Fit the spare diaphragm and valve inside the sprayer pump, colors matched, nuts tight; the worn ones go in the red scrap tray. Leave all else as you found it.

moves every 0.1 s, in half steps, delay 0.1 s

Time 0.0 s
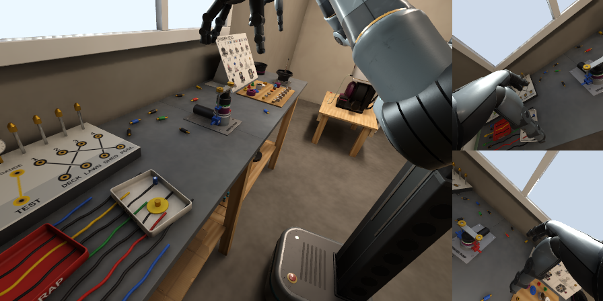C534 R540518499500600500407500536096t517487622i529606624m506607625r482607621e633514521 L506520385500600500593500464096t517513622i529394623m506393625r482393621e560519304

hold
B505500502
B517500508
B531500516
B537501520
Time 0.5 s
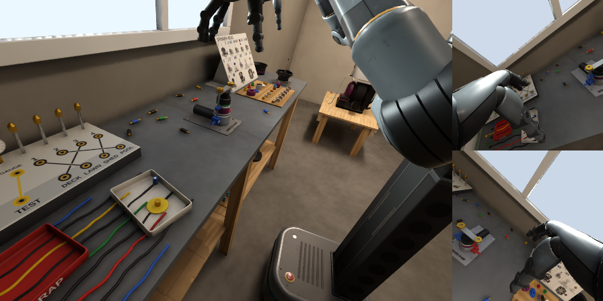C534 R533517499499600500406499534096t517487622i529606624m506607625r482607621e624514523 L501518384499600500594501466096t517513622i529394623m506393625r482393621e555519305

B532501517
B518500508
hold
hold
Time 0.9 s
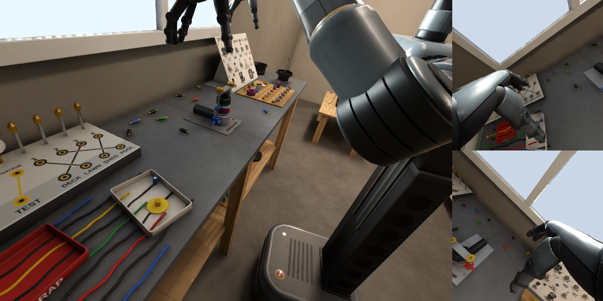C534 R516519498501600500405501531096t517487622i529606623m506607625r482607621e611514525 L488521383501600500595499470096t517513622i529394623m506393625r482393621e550519304

hold
hold
hold
hold
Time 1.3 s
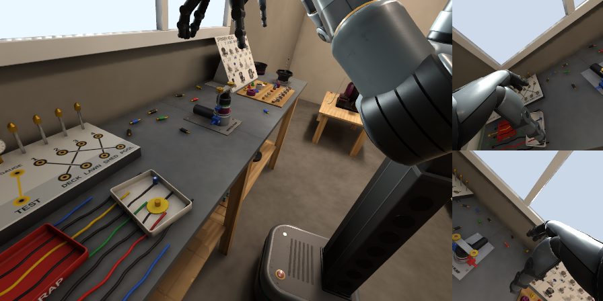C534 R522517498499600500405499531096t517487622i529606623m506607625r482607621e612514525 L493519382499600500595501469096t517513622i529394623m506393625r482393621e550519305

hold
hold
hold
hold
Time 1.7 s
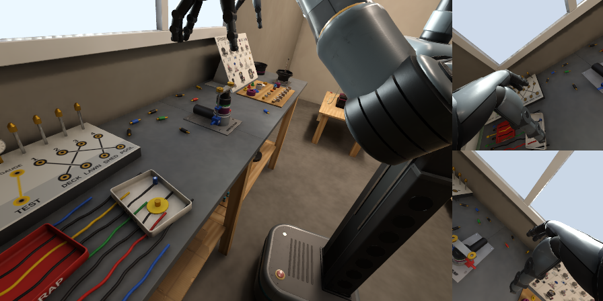C534 R521517498500600500405500531096t517487622i529606623m506607625r482607621e612514525 L492519383500600500595500469096t517513622i529394623m506393625r482393621e549519305

R496508499 L496508499
R492520503e500516500 L492520503e500516500
R498530501e497530499 L498528501e499530503
R504536499e497540499 L504536499e499542503
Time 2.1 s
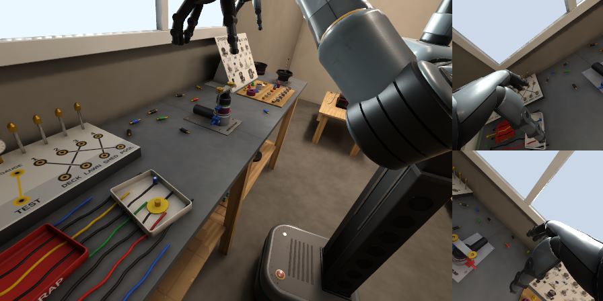C534 R520522498500600500405500531096t517487622i529606623m506607625r482607621e612518525 L491523383500600500595500469096t517513622i529394623m506393625r482393621e550523305

R504544499e500546500 L504546499e500546500
R500556500e505548502 L500558500e503550497
R498556501e503548501 L498556501e503548497
R498548501e500546500 L500546500e500544500
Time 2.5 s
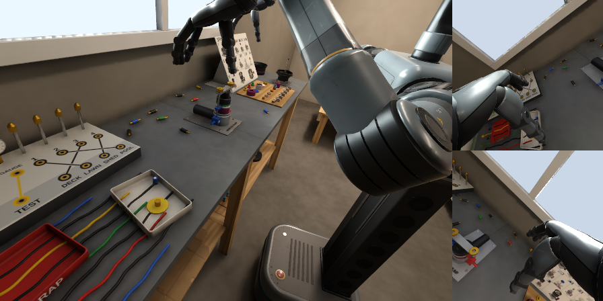C534 R520533498500600500405500531096t517487622i529606623m506607625r482607621e613528526 L492535383500600500595500469096t517513622i529394623m506393625r482393621e550533304

R500542500e500544500 L500542500e500544500
R502540499e500544500 L502542499e498544501
R502536499e500540500 L502538499e500540500
R500540500e500540500 L500538500e500538500
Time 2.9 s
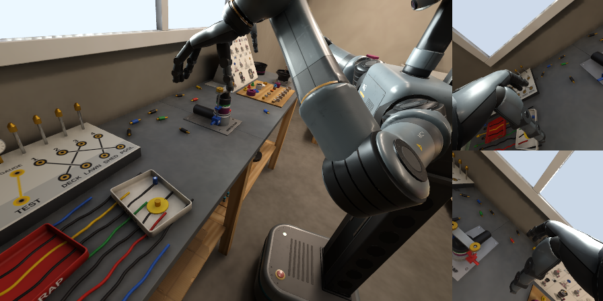C534 R520542498500600500405500531096t517487622i529606623m506607625r482607621e612537525 L492544383500600500595500469096t517513622i529394623m506393625r482393621e550543304

R501542502e500542500 L500540500e500540500
R500542500e500542500 L500542500e500542500
R500540500e500542500 L500542500e498542501
R500536500e500538500 L500538500e498538501
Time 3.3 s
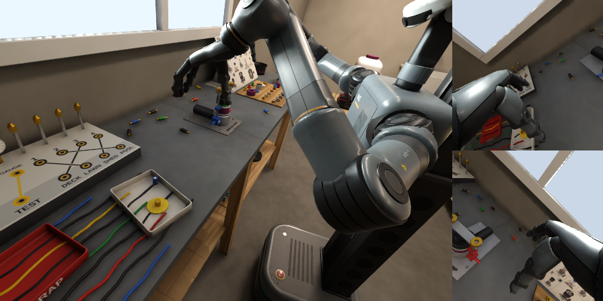C534 R520551498500600500405500531096t517487622i529606623m506607625r482607621e612547526 L492553383500600500595500469096t517513622i529394623m506393625r482393621e550552304

R500528500e497532499 L500528500e499532503
R502518499e495526498 L500516500e497526503
hold
hold
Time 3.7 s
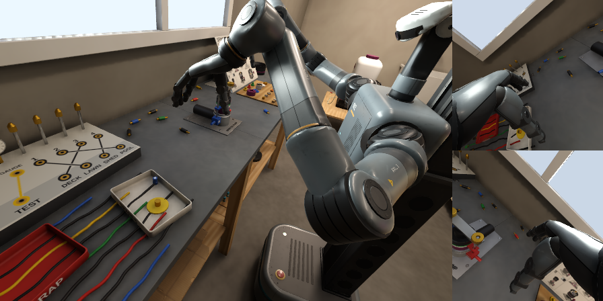C534 R520555498500600500405500531096t517487622i529606623m506607625r482607621e612552525 L492557383500600500595500469096t517513622i529394623m506393625r482393621e549557305

L502500499
R500502500
hold
hold
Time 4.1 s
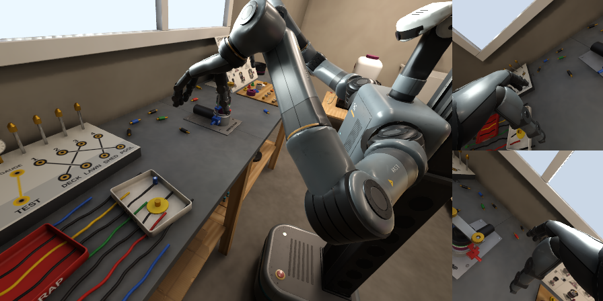C534 R520555498500600500405500531096t517487622i529606623m506607625r482607621e612552525 L492557383500600500595500469096t517513622i529394623m506393625r482393621e550557305

Lr500505501
Lr502527499
Lr505559479
Lr504559453
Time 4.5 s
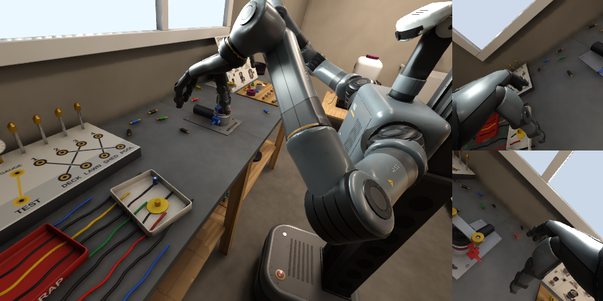C534 R520555498500600500405500531096t517487622i529606623m506607625r482607621e612552525 L492557383500600500595500469096t517513622i529394623m506393625r485424619e550557305

Lr502536449
hold
Lr500501488
Lr500500496
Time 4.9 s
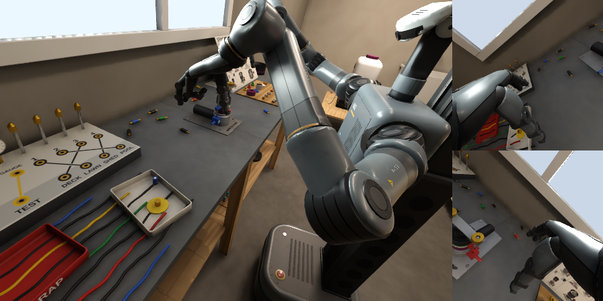C534 R520555498500600500405500531096t517487622i529606623m506607625r482607621e612552525 L492557383500600500595500469096t517513622i529394623m506393625r487460569e550557305

L501500502
L500500513502504499500
L497498533504508501500e488496515
L496496561506516500500e479488526
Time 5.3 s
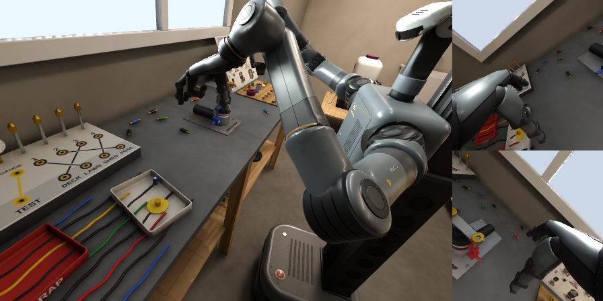C534 R520555498500600500405500531096t517487622i529606623m506607625r482607621e612552525 L491557386500600501594501467096t517513622i529394623m506393625r487460567e548557306

L498494587508522499500e473480537
L504492609509526501500e468478547
L511490623510530503500e468472553
L518488633510532505500e470458561
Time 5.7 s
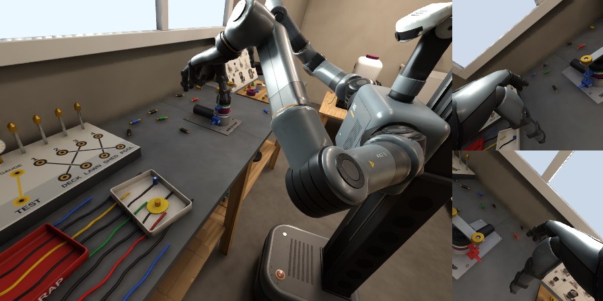C534 R520555498500600500405500531096t517487622i529606623m506607625r482607621e612552525 L492555409500600507586503449096t517513622i529394623m506393625r487460567e541551317

L524486638508532506500e475450563
L531488633505532509500e481444568
L533488620503528509500e489444565
L531490603501524510500e496446556
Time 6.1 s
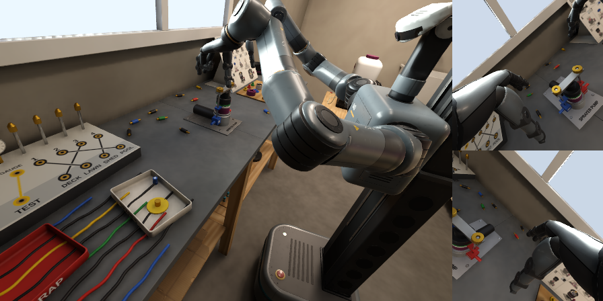C534 R520555498500600500405500531096t517487622i529606623m506607625r482607621e612552525 L498553437497599510572509431096t517513622i529394623m506393625r487460567e537540332

L527492586501520510500e502450548
L520494565501514510500e505458539
L512496542500510506500e505472526
L507498521501506504500e503484514
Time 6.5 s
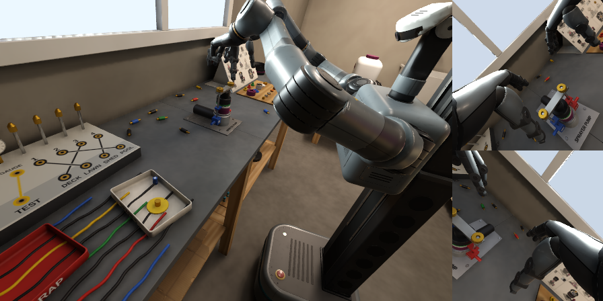C534 R520555498500600500405500531096t517487622i529606623m506607625r482607621e612552525 L502551452492599510563513423096t517513622i529394623m506393625r487460567e538530341

L503500508
hold
hold
hold
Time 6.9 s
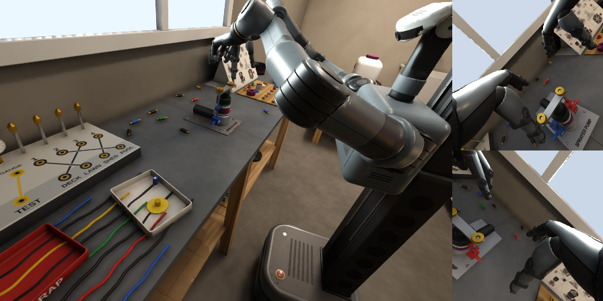C534 R520555498500600500405500531096t517487622i529606623m506607625r482607621e612552525 L502551453491599511562514423096t517513622i529394623m506393625r487460567e538530341

R516492509 L499520496t500497501i500503501m500503500
R534482520 L495540491498498501500t500492502i499508501m500509500
R551474531 L497544491t500488502i499511501m500512500
R560470539 L498534494500498500500t500490501i499512500m500512500
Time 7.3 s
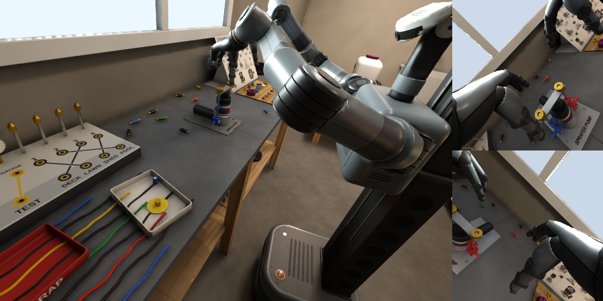C534 R526552502500600500405500531096t517487622i529606623m506607625r482607621e618551527 L501558451491599510563514423088t517506624i528402625m506401625r487460567e537532339

R567466542 L499520496t500489500i499511500m500512500
R568464544 Lt500490500i499512500m500512500
R568464544 Lt500490500i499511500m500512500
R564468539 Lt500490500i500504500m500505500
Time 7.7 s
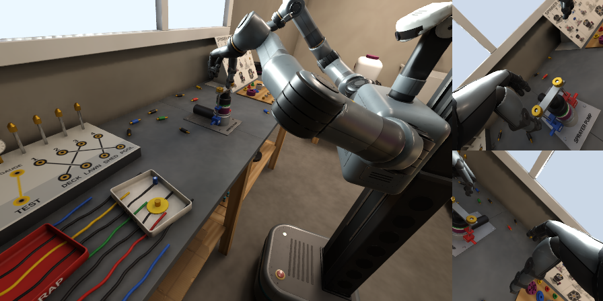C534 R541544512500600500405500531096t517487622i529606623m506607625r482607621e633547529 L501560451491599510563514424060t517493624i527417625m506416625r487460567e537534339

R540480524 Lt500497500i500504500m500504500
Lt500498500m500502500
Lt500502500i500501500m500501500
R497500499 Lt500490499i500505500m500505499r500500499
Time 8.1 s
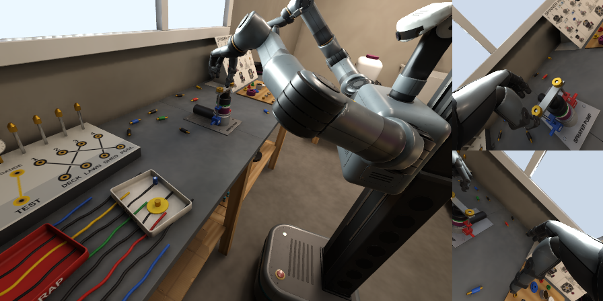C534 R546542515500600500405500531096t517487622i529606623m506607625r482607621e638545529 L501560451491599510563514424053t517489624i527420625m506420625r487460567e537533339

Lt500499500i500501500m500501500r500501500
Lt500495500i500503500m500503500r500500499
L503498501t500502500i500498500m500498501r500500501
R501500502 Lm500499500
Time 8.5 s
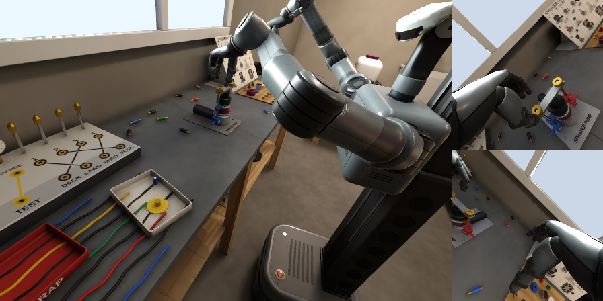C534 R546542515500600500405500531096t517487622i529606623m506607625r482607621e638545529 L501560451491599510563514424046t517484624i526422625m506422625r487460566e537533339

hold
R502500499
hold
hold
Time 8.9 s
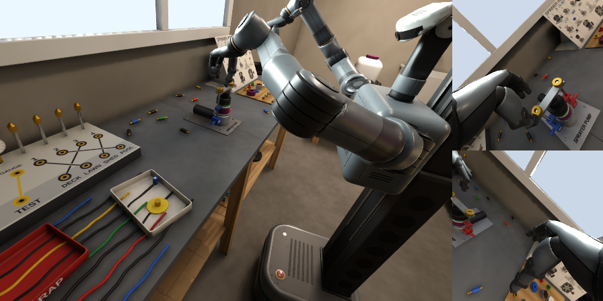C534 R547542515500600500405500531096t517487622i529606623m506607625r482607621e639545529 L501560451491599510563514424049t517486624i526421625m506421624r487460567e537533339

L500516500t500495500i500505500m500505500
L500534500
L499538498t500495500i500505500m500505500
L501530497t500495500i499506500m500505500
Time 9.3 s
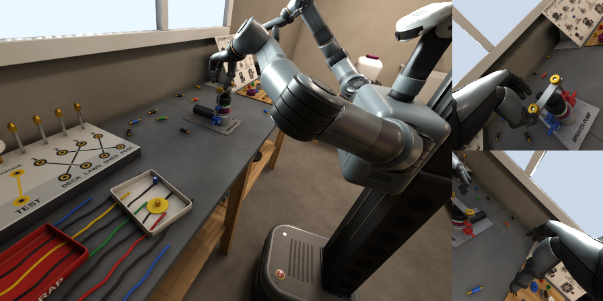C534 R546542515500600500405500531096t517487622i529606623m506607625r482607621e639545529 L501566451491599510563514424040t517482624i526425625m506426624r487460567e536536338

L502516499t500496500i499506500m500505500
Lt500496500i499506500m500505500
L500500500t500496500i499506500m500505500
L500500500t500495500i499506500m500505500
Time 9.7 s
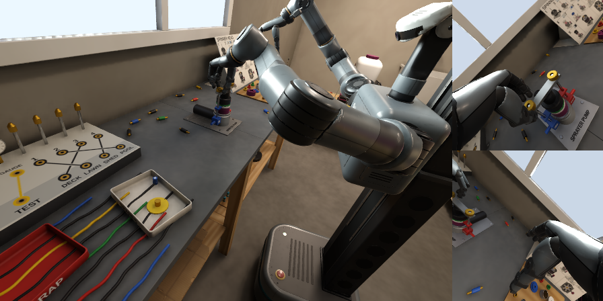C534 R547542515500600500405500531096t517487622i529606623m506607625r482607621e639545529 L501568451491599510563514424029t517477624i525433625m506432624r487460567e536537338

Lt500495500i499506500m500505500
Lt500500499i499506500m500505500
Lt500501500i499506500m500505500
Lm500505500
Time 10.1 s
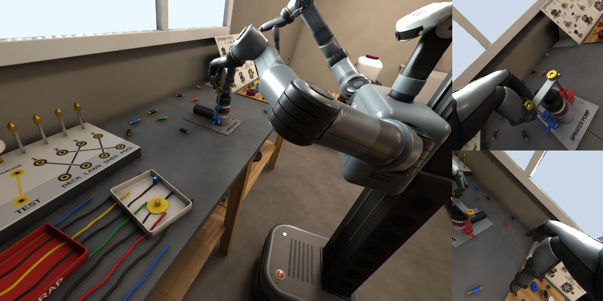C534 R547542515500600500405500531096t517487622i529606623m506607625r482607621e639545529 L501568451491599510563514424022t517476624i525439625m506437625r487460567e536537338

Li500501499m500505500
Lt502478494i499511496m500508496r500500498
Lt505458483i498521491m500516491r500500497
Lt506453476i498525488m500520487
Lt505460482i498522490m500517490r500500497
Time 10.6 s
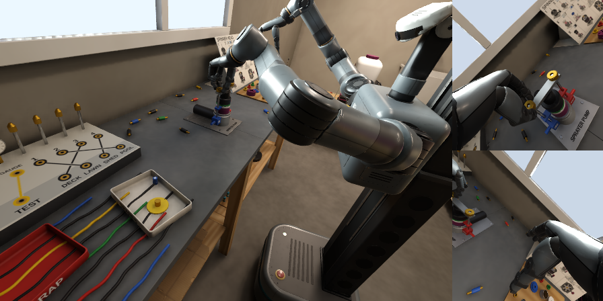C534 R547542515500600500405500531096t517487622i529606623m506607625r482607621e639545529 L502568451491599510563513424016t517473623i525441625m506440624r487460565e536537338

Lt504463484i498521491m500517491r500500497
R503498503 L498498501503498501500t505461482i498523490m500518490r500500497
R522488514 L498498501503484501500r500500497e503490503
R541480526 L498498501501470502500t505458479i498524489m500519489r500500497
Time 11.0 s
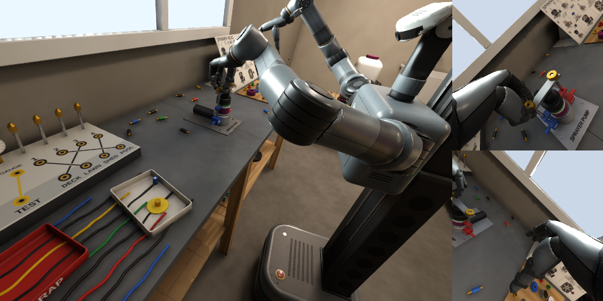C534 R547541515500600500405500531096t517487622i529606623m506607625r482607621e641544528 L502568451491599511565514425016t517473623i525441625m506440624r487460562e536536338

R541480526 L498500501500464500500t507454475i498526487m500521488
R527486518 L498500501500462500500t509450471i498528485m500524486r500499497
R511492507 L497500499500462500500m500525485
L497498499501462502500t513451471i498527486
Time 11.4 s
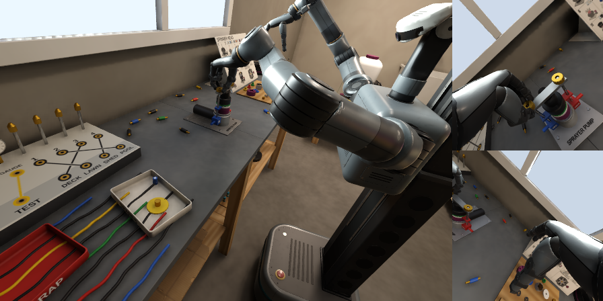C534 R555538520500600500405500531096t517487622i529606623m506607625r482607621e648541527 L502568451489599508582514445015t511472623i524443624m506439624r487459558e536534343

R500500500 L497498497499462503500r500499499
L497498497498462501500e502484531
L496498495500462500500t519451471i498524487m500527484r500499499
L496498495500462500500
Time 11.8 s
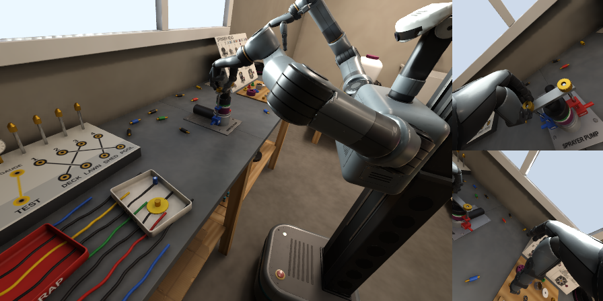C534 R555538521500600500405500531096t517487622i529606623m506607625r482607621e648541526 L502568452487599504594514469014t506471622i524445624m506438625r487458557e536531350

L498498494500460500500
L498498494500462500500t522450470m500527483
L498498494500476500500
hold
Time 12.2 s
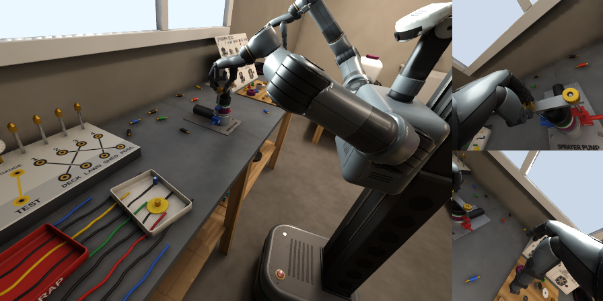C534 R555538520500600500405500531096t517487622i529606623m506607625r482607621e648541526 L501568451486599501599514494015t515472623i525442625m506439624r486458556e536530357

Lt511451470i498529485m500524486
Lt506452471i498531484m500522487
R501502504 L502500506
Lt500452472m500519488
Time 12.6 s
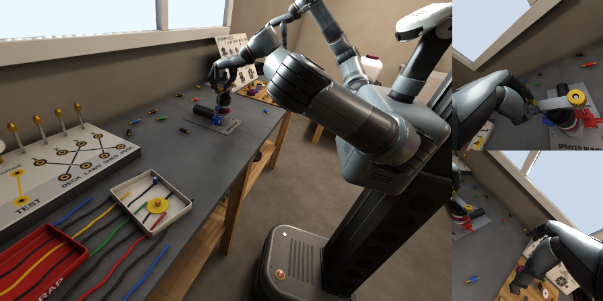C534 R555537520500600500405500531096t517487622i529606623m506607625r482607621e648541526 L501568450486599501599514496014t526471623i525440625m506443623r486458556e536530357

R503500501 L503498508t499473490i499517494m500510495
Lt500501500i500501500m500500501
Li500499500m500499500
Lt501501499i500499499m500499499
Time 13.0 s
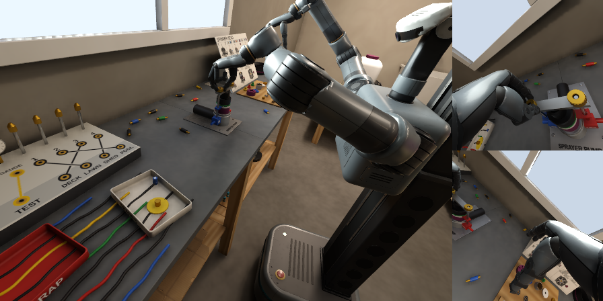C534 R555537520500600500405500531096t517487622i529606623m506607625r482607621e649540526 L501568450486599501599514497017t526473623i525439626m506442624r486458556e536530357

Lt501501500i500498500m500498499
L503500503t500502500i500497500m500499499
R499500498 Lt496505501i501493500m500494500r500501504
L502500499t493503501m500493500r500502506
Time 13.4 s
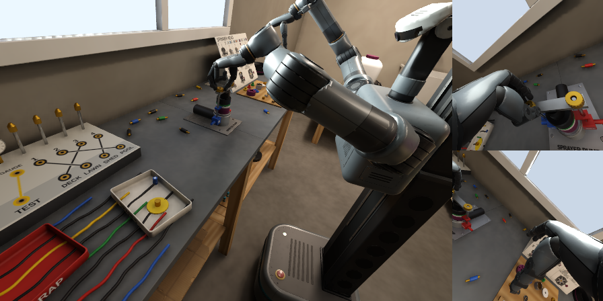C534 R555538520500600500405500531096t517487622i529606623m506607625r482607621e649541526 L501567451486599501599514496022t526475623i525436625m506438624r486458556e536530357

L494500500499508496500t493500500i500497499m500492500r500502508
L480498503498522488500t495498500m500497500
L481498511498530488500t497497500r500500504e498504488
L495498523500532494500t497496500e499500498
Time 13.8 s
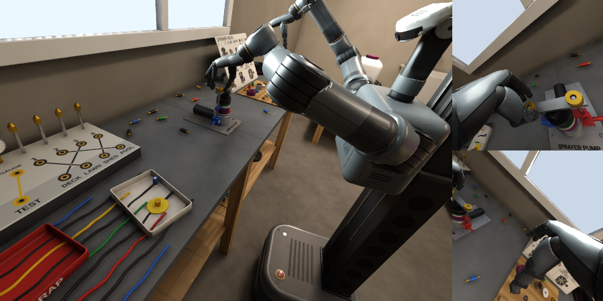C534 R555538520500600500405500531096t517487622i529606623m506607625r482607621e649541526 L499567452491600501599509485033t519480624i525432624m506431624r487460564e536531356

L517500526500534500500t498492499r500500502
R498500501 L539502516500534500500t498492499
L541502496500534500500t500497500m500501501
L522500473502534499500
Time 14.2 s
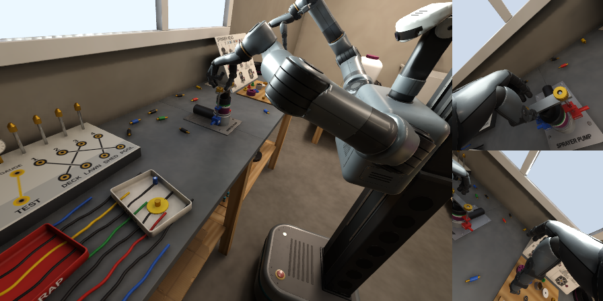C534 R555538520500600500405500531096t517487622i529606623m506607625r482607621e648541526 L504567456493600502592507461025t516473623i525432624m506431624r487460567e536532352

L501500460502534499500t501501500
L486502458500532500500t500501500
L480502460499528498500t500501500m500508498
L479500465499524498500m500510497
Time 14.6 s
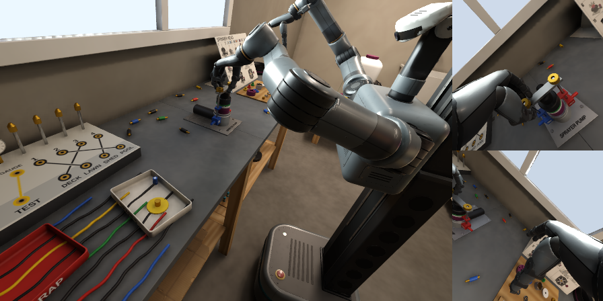C534 R555538520500600500405500531096t517487622i529606623m506607625r482607621e649541526 L504568449494600505579508439030t517474624i526430625m506425627r487460567e536535340

L474500473498516501500m500509497
L468498488i499509499m500505498e501498497
L472498505i499510499m500499500
L484498527m500497501
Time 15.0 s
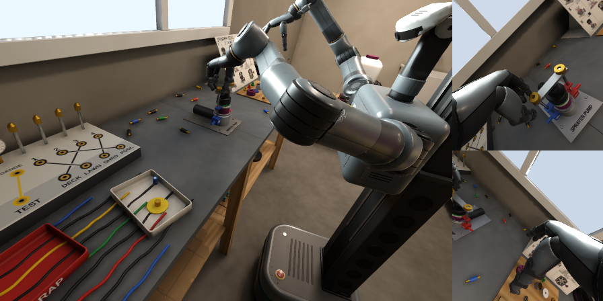C534 R555537520500600500405500531096t517487622i529606623m506607625r482607621e648541526 L498567445494600505573508432025t517474624i526431624m506435623r487460567e536536338

L498498537500500500500i500501500
R501500504 L510498537i500498500
L519498531
R503500501 L530498532t506494499
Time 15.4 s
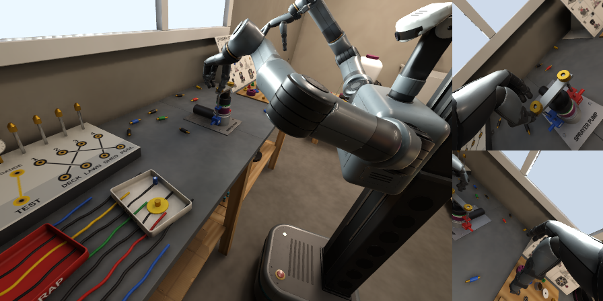C534 R554537520500600500405500531096t517487622i529606623m506607625r482607621e648541526 L498567451494600504573507432032t511481624i525433624m506432624r487460567e535536344

L539500527t508490499
L544502512t508488499
R501500502 L534504488t502494499
L510502467t499500500e506496468
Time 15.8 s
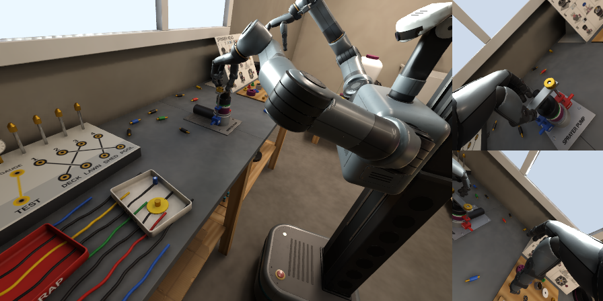C534 R555538521500600500405500531096t517487622i529606623m506607625r482607621e649540526 L507567456494600505572507431025t519473623i525432624m506432624r487460567e535535345

R497498492 L488500460e507496466
R497500497 L479500465t498502501
L474502467m500508498
R499498496 L476502468m500510497
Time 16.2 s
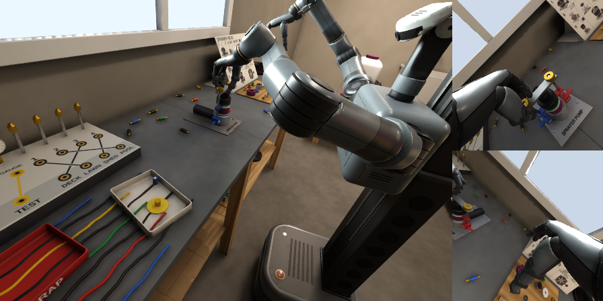C534 R555538521500600500405500531096t517487622i529606623m506607625r482607621e649541526 L504567449494600505572508431030t517474624i526431624m506425626r487460567e536535338

L474500473m500509498
L470498487i499508499m500504499
L475498507i499510499m500499501
L484498529i500504500
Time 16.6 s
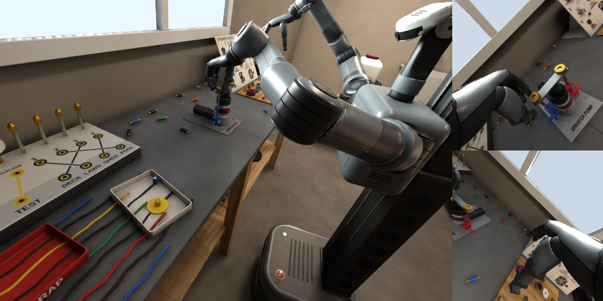C534 R555537520500600500405500531096t517487622i529606623m506607625r482607621e648541527 L498567445494600505573508432025t517474624i526431625m506435624r487460567e536536338

L498498537i500500501
R503500503 L510498537500500500500i500498500m500499500
L520498533
R503500501 L531498534t506495500
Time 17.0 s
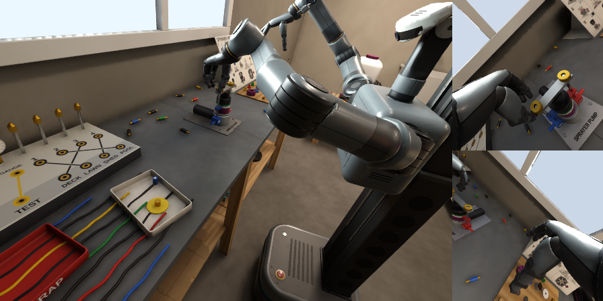C534 R554537520500600500405500531096t517487622i529606623m506607625r482607621e648540526 L498567451495600504573507432032t511480624i525432625m506432625r487460567e535536344

L541500528t508491499
R503502508 L546502512t508488498e504490494
R501500502 L533504486t503494499e506490481
L507500466t499500500
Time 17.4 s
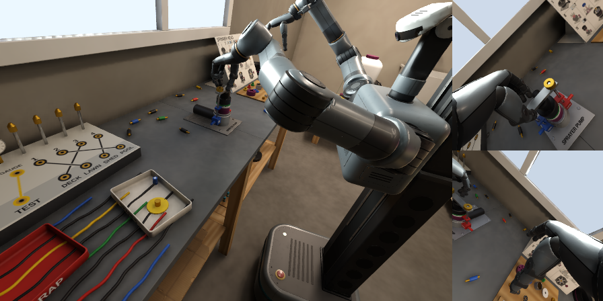C534 R555538521500600500405500531096t517487622i529606623m506607625r482607621e649540526 L507567456494600505572507431025t519473623i525432624m506432625r487460567e535534344

R497498492 L488500460
L479502465
R496500499 L474502467t499501500m500508498
R498498494 L478500467m500510497
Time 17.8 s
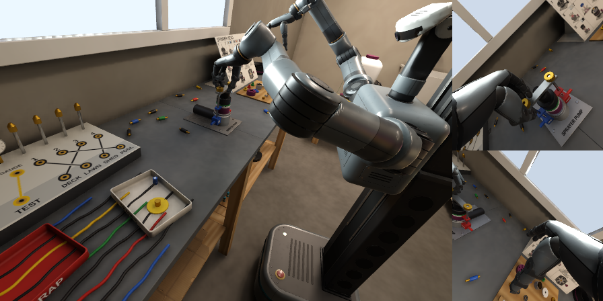C534 R555538521500600500405500531096t517487622i529606623m506607625r482607621e649541526 L504567449494600505572508431030t517474623i526431625m506425626r487460567e536535338

L474500473m500509497
L470500487i499509499
L473498507i499510499m500499501
R501500504 L484498529
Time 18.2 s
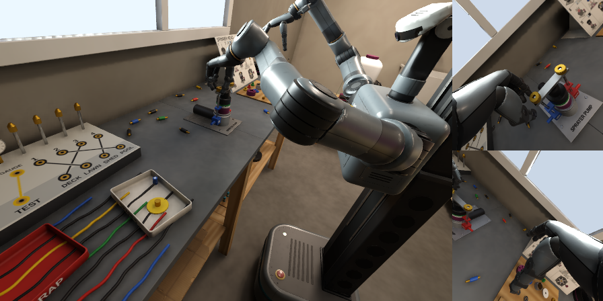C534 R555537519500600500405500531096t517487622i529606623m506607625r482607621e648541527 L498567445495600505572507431025t517474623i525431625m506435623r487460567e536536338

L498498537i500499500
R503500503 L510498537i500498500m500499500
L522498533m500499500e498492526
L533498533t505495500e500490523
